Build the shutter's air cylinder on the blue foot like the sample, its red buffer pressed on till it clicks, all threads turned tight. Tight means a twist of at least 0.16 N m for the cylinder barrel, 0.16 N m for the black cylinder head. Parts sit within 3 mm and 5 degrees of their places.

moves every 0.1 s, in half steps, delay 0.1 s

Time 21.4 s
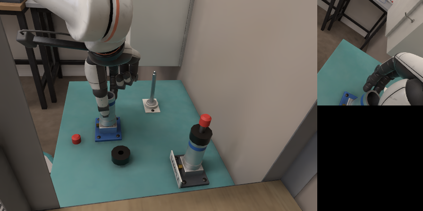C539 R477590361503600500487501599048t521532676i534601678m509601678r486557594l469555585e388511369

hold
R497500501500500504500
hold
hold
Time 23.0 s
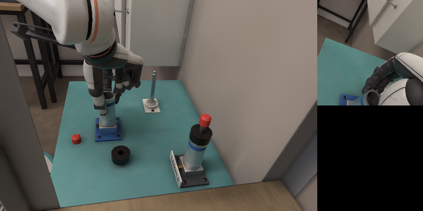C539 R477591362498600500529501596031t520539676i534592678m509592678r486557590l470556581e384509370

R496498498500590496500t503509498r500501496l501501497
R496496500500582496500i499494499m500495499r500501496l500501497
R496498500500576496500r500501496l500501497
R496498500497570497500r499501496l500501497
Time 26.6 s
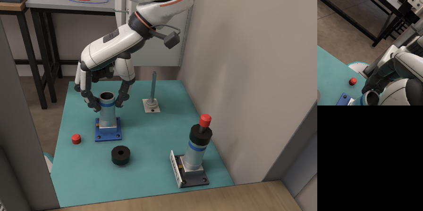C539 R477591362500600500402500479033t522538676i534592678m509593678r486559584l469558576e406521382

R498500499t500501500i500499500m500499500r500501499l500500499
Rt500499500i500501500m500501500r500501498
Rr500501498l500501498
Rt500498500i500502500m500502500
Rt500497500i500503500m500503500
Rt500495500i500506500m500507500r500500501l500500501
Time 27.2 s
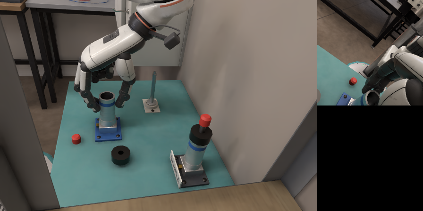C539 R477591362500600500402500479036t522537676i535594678m509594678r486560583l469558575e406521382

R498498499500488500500i499507500r500498504l500499502
R498498499500470500500t500498500r500498507l500500504
R497498501500444500500r500499507l501498507
R496498500498420499500r500499506
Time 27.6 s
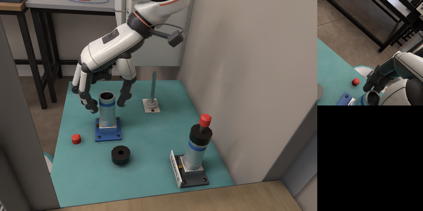C539 R478591361499600500410500457047t521532676i534601678m509601678r486558590l469557580e402518385

R497496501499406497500r500500503l501498504
R497496501499402497500r500500502l501500502
R497496501499400497500i500499499
R497496501499400497500
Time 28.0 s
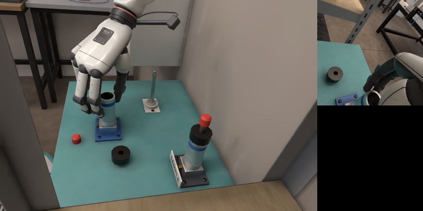C539 R478591361499600501454500411047t521532676i534601678m509601678r486557593l470555584e390509389

R496496500499402497500
R496496500497402497500
R496496498498404495500
R496496498500412496500
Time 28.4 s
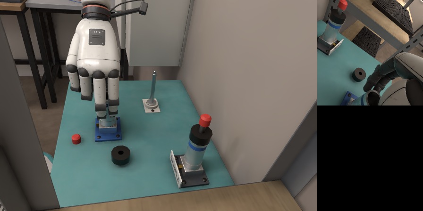C539 R478591362499600500536500407047t521532676i534600677m509601678r486558593l470556584e361500388

R496496498500420496500
R496496498502428496500
R496496498502442496500
R496496498500450496500
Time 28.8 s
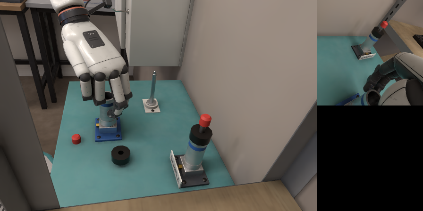C539 R477591362499600500577501436047t521532676i534600677m509601678r486558593l470556584e351498387

R496498498499456497500
R499498497501458498500
R499498497501458498500
R497498497501460498500
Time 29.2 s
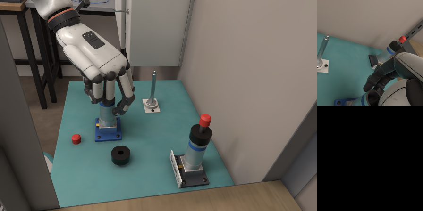C539 R477591362499600499594500465047t521532676i534600677m509601678r486558593l470556584e347498388

R497498497503460499500
R499500497503460499500
R499500497503458499500
R499498497501458498500
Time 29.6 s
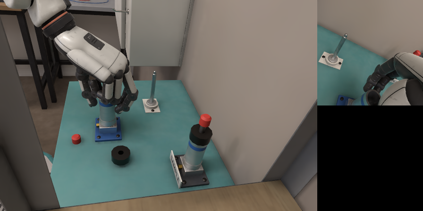C539 R477591362499600499600500496047t521532676i534600677m509601678r486558593l470556584e348498387

R501498498501456498500
R500500500502450501500
R501498498502448501500
R499498497503446499500
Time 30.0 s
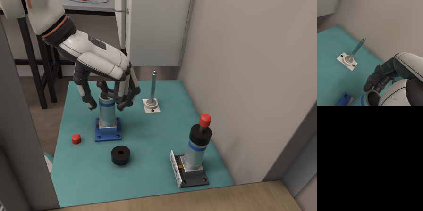C539 R477591362500600499593500536047t521532676i534600677m509601678r486558593l470556584e356499384

R499498497502436501500
R500500500502426501500
R500500500501420503500
R498500499501410503500
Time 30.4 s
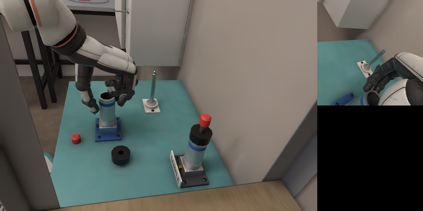C539 R477591362501600499567500574047t521532676i534600677m509601678r486558593l470556584e365501379

R499500497503406503500
R501502498502406505500
R500502500500412504500
R499500502500430504500
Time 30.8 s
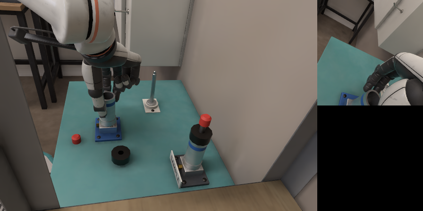C539 R477591361502600499503501600047t521532676i534600677m509601678r486558593l470556584e384509370

R500500500499466506500
hold
R497500501500500504500
R497498501
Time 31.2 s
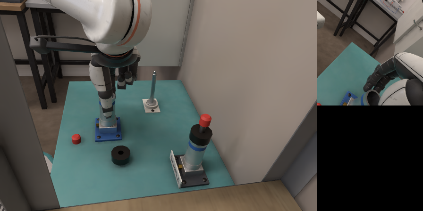C539 R477591361501600500479500598047t521532676i534600677m509601678r486558593l470556584e393514368

hold
Rt500504500i500497500m500494499
Ri500492500
Rt500504501i500497501
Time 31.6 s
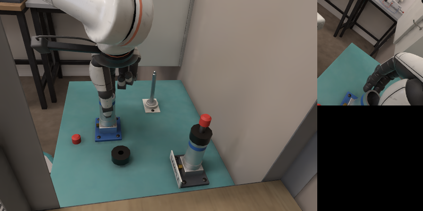C539 R477591362500600500479500598043t521534676i534599678m509598678r486558593l470556584e394515368

Rt500504500i500497500m500496500
Rt500504500i500497500
Rt500503499i500498500m500499500
R498498499500506500500t500508498i500496499m500497499r500500497l500500498
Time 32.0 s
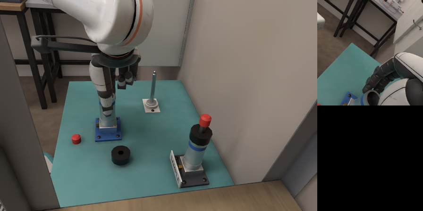C539 R477591362500600500479500598034t522538677i534594678m509594678r486558593l470556584e394515368

R498498499500520500500t501512497i499494499m500495498r500500496l500500496
R498498499501540498500r500500496l501500496
R496498500501566498500i499494499r500500496l501501496
R496498500501584498500t501511497m499494498r499500496l501501496
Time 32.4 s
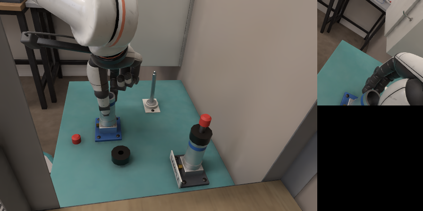C539 R477591361499600500502500600031t521540676i534593678m509593677r486557589l470556580e390512369

R497498501499592497500t502513497i499493498r499500496
R497498501499594497500t502512497r500501496l500501497
R496498500500588496500t502512498r500501496l500501497
R496498500498580495500i499494499r500501496l500501497
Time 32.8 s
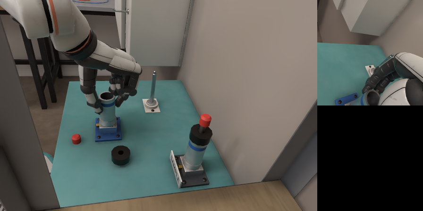C539 R477591362498600501566501575031t521540676i534592678m508592677r486558584l470557576e372503375

R497498501498572495500t502511498m500496499l500501497
R497498501497564497500t502510498i499495499r500502498
R497498501499554497500t502508498m500497499r499502498l500501499
R497498501499550497500t501507498i499496498l500501499
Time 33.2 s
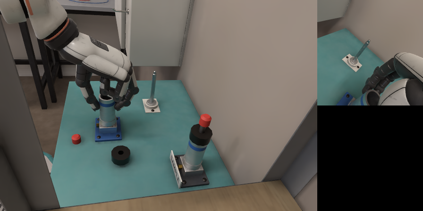C539 R477591362499600501595501532031t521540676i534592678m508593677r486559581l469559573e357499383

R497500501496546498500t501506499i499496499m500498500r499502499
R497500501496546498500t501505499
R498498499498544499500t501508499i499495499m500497499
R498500499498540499500m500496498
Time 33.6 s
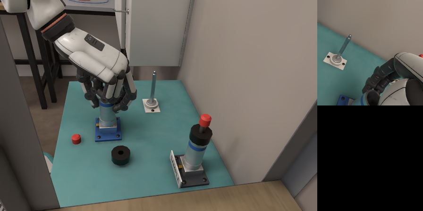C539 R477591362500600501600500492032t521540676i534593678m508593678r485561580l469560572e348498387

R498500499497540501500t501507498
R497500501497540501500m500497499
R499500502500540500500t501505499i499496499
R497500501500544500500t501506499i499495499
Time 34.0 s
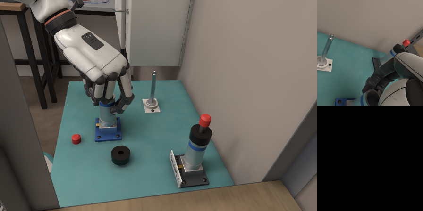C539 R477591362500600500594500466031t522540676i534593678m508593677r485561580l469560572e346498388

R498500499499548502500t501509499i499494499m500496499
R500500500499550502500t501508498
R500500500499550502500
R498500499499562502500t501506498i499495498m500498499
